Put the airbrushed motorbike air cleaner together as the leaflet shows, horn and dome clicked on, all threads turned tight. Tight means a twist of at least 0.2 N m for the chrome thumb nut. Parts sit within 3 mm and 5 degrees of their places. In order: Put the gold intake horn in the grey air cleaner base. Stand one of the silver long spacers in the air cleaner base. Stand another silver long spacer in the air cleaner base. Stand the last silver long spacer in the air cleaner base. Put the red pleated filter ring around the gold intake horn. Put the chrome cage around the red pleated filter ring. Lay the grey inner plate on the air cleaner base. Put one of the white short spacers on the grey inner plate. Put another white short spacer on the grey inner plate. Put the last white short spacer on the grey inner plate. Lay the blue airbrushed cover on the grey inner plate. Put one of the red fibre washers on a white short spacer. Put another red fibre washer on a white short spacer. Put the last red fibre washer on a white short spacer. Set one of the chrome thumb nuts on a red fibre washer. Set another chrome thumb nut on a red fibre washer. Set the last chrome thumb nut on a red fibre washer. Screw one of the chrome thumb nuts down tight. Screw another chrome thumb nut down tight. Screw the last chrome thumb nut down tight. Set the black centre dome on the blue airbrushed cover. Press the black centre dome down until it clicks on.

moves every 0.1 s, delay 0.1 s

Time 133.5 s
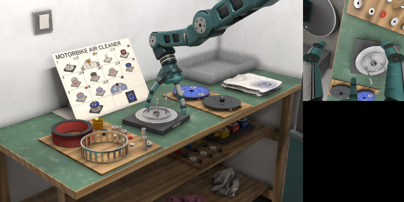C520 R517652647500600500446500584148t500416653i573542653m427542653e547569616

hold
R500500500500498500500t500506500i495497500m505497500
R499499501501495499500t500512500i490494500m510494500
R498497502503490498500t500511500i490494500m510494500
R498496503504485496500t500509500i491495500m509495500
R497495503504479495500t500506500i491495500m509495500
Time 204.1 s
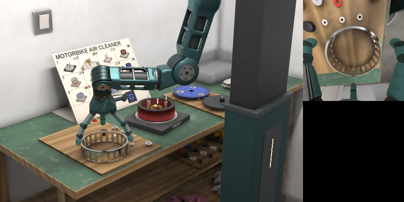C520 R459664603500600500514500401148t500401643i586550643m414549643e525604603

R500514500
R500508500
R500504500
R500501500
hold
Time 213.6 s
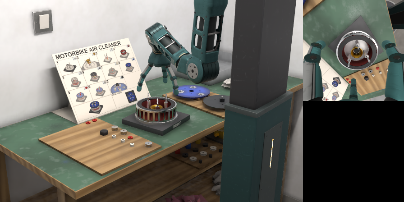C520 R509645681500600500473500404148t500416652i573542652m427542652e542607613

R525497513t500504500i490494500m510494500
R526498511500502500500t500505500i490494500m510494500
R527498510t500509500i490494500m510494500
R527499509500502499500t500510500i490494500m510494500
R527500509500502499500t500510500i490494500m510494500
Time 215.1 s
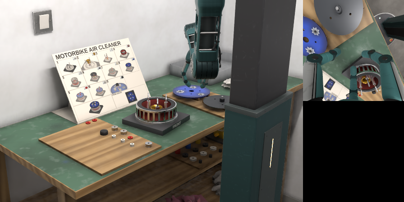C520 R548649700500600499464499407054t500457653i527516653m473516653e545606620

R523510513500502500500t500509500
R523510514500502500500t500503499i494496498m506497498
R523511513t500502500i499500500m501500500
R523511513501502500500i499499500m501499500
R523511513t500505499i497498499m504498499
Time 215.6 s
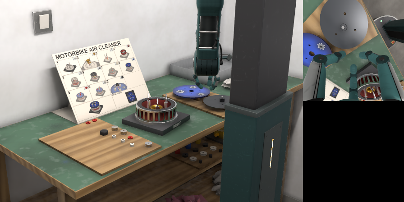C520 R560654707499600500461499408038t500468652i522512652m478512652e547605626

R523510513500502499500t500502500i501501500m499501500
R523511512500502499500t500503500
R523511513
R521511512501502500500
R517509510
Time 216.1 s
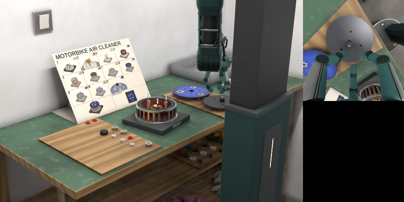C520 R572660713500600500458500409037t500472652i523513652m477513652e551603633

R512506507
R508503504
R504501502
R501501500
hold
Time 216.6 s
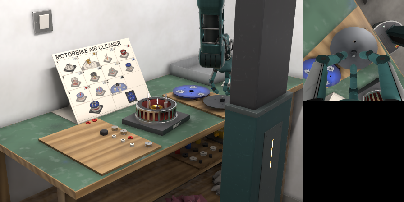C520 R578663717500600500457500410037t500473652i523513652m477513652e553601637

hold
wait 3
R499505500
R499511500
R499518500
R499521500
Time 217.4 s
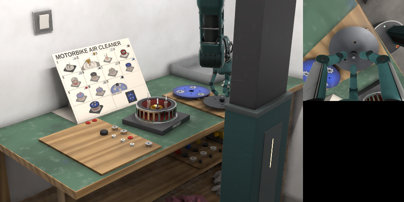C520 R578666717500600500457500410037t500473652i523513652m477513652e553601637

R499517500
R500510500500501500500
R500504500
hold
hold
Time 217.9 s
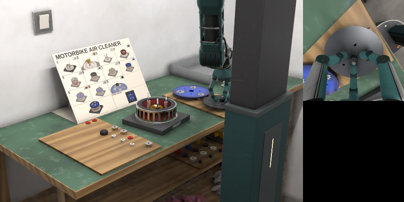C520 R578672717500600500456500410037t500473652i523513652m477513652e553601638

Rt500504500i497498500m504498500
hold
Rt500505500
Rt500498500i496498500m504498500
Rm504498500
Ri497498500
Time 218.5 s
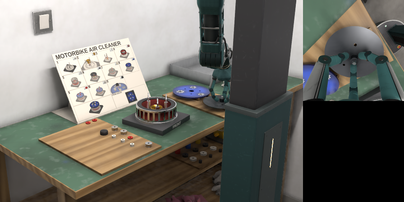C520 R578672717500600500456500410028t500477652i520512652m481511652e553601638

R500501500i497498500m504498500
Ri497498500m504498500
Ri497498500
Rt500501499i499499499m501499499
Rt500505499i494496497m506496497
Rt500509497i489494494m511494494
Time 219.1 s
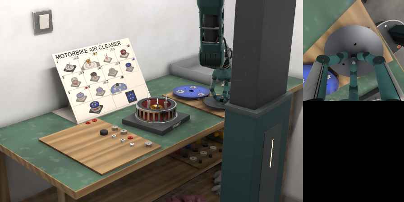C520 R578672717500600500456500410024t500474652i516509652m485509652e553601638

Rt500510496i487493493m513493493
Rt500506497
hold
Rt500503499
R500499500
R500496500
R496491498500499500500
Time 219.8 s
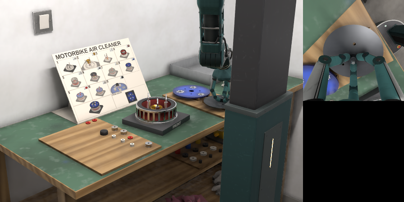C520 R578672717500600500456500410017t500481650i515508651m487508651e553601638

R491484495
R482479490500498500500
R473473485500498500500
R465470480500497500500
R461471478500497500500
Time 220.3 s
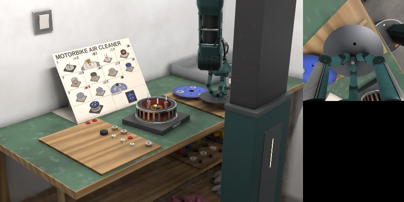C520 R571664713500600500459500409017t500481650i514508651m487508651e550603632

R458473476499496500500t500504498
R457473476499496500500i489494495
R456474475499496500500
R456475475500496500500
R455478476500496501500
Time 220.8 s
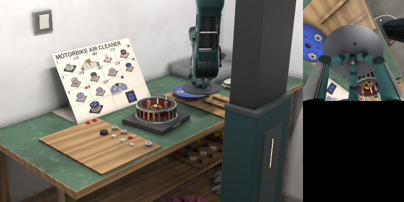C520 R550650701501600500465500406017t500481650i514508651m487508651e545606620

R454482476499497501500
R453488477499497501500
R451494479499496500500
R450500479499496500500
R451504477500496501500
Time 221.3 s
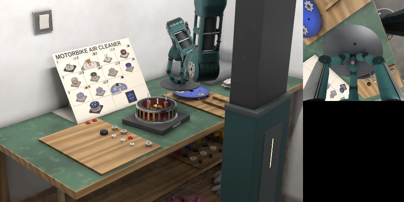C520 R529642690500600500470500405017t500481650i514508651m487508651e543607614

R457507476500497501500
R466507476500497501500
R477506480499498500500
R487505486499498500500
R493503493
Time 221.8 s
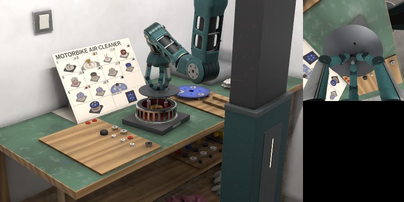C520 R506645677501600500476500403017t500481650i514508651m487508651e543607612

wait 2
Rm510493494
Rm510493494
Rm510493494
Rm510493494
Rm510493494
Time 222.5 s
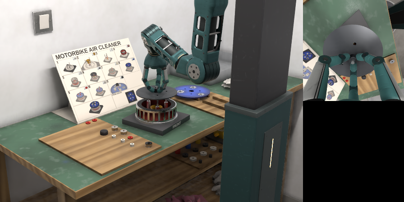C520 R504646676500600500477500403017t500481650i514508651m487508651e543607612

Rm510493494
Rm510493494
Rm510493494
R500500499i490494494m510493494
R500501498m510493494
R500504497500499500500m510493494
R500506498500498500500m510493494
R500506498500498500500m510493494
R500505499500498500500m510493494
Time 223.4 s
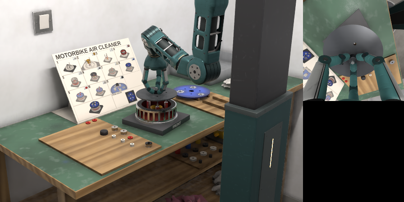C520 R504648675500600500478500402017t500481650i514508651m487508651e543607611

R500503500m510492494
R500501500m510492494
Rm510492494
Rm510492494
Rm510492494
R500502500m510492494
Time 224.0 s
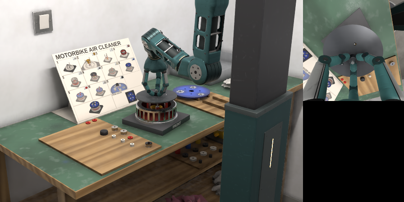C520 R504650675500600500480500402017t500481650i514508651m487508651e544607610

R500506500i490494494m510492494
R500512500m510492494
R500515500m509492494
R500515500m509492494
R500510500m509492494
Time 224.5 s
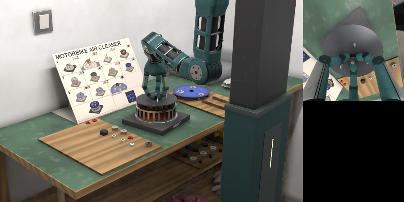C520 R504654675501600499480500402017t500481650i514508651m487508651e544607610

Rm509492494
Rm509492494
R500500499m509492495
Rm509492495
Rm509492495
Rt500502499i495497497m505496497
R501499500t500500501i500500501m501500500
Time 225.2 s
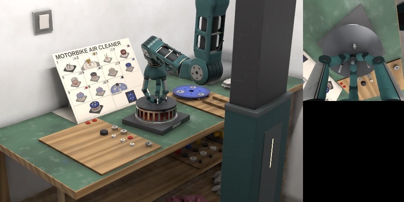C520 R504657675500600500480500402017t500481650i514508651m487508651e545607609

Rt500501500i499500500
R500498500t500501500
R500495500
R500491500
R497485499t500501499
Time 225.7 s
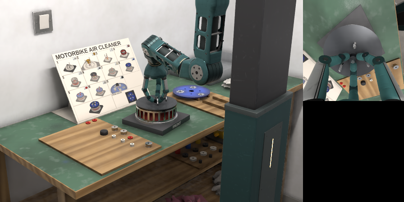C520 R504656675500600500480500402019t500480651i515509652m486508652e545607609

R491479496m502499499
R483479491t500500501i502501500m497502500
R474483485i504502501m496503501
R467492478t500499502m495503501
R463501474t500499501i503502501
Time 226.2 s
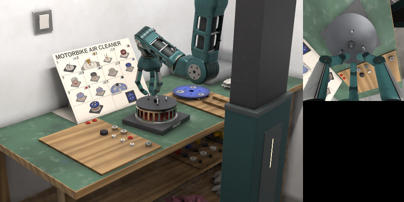C520 R496647670500600500480500402021t500481651i516509652m484509652e542607612

R462510470t500499501
R463515468
R467519466t500499500
R470522465
R474525464
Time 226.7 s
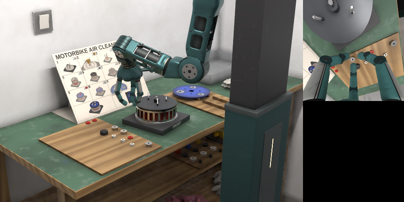C520 R478653654501600500480500402025t500479652i518510652m482510652e535606613

R477527464
R479527466
R482525469
R485519477
R490513485
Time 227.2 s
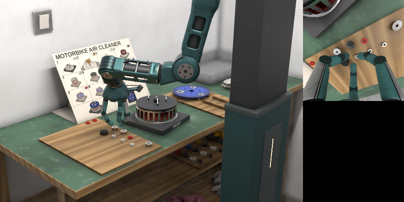C520 R467666637501600500480500402025t500479652i518510652m482510652e529605611

R494507492
R498503497
R499501499
hold
hold
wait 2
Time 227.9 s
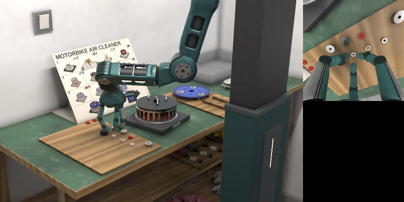C520 R464669634500600500480500402025t500479652i518510652m482510652e526605610

hold
R500504500
R500509500
R500515500
R500517500
R500513500
